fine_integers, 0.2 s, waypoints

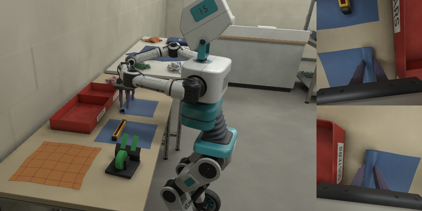R 582 -132 32, 0 0 -100, -96 -27 0, 31. L 544 3 32, 1 0 -100, 96 27 1, 31. Base. Camera -272 1360 770, 36 -84 -42, -91 -41 5
58157,-13166,3198,-25018,18944,-21,3065,54388,285,3220,18998,24981,95,3109,0,0,0

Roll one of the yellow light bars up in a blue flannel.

57863,-13364,3188,-24244,18356,-1224,2774,54071,173,3211,18570,24421,1507,2832,-5,-9,1
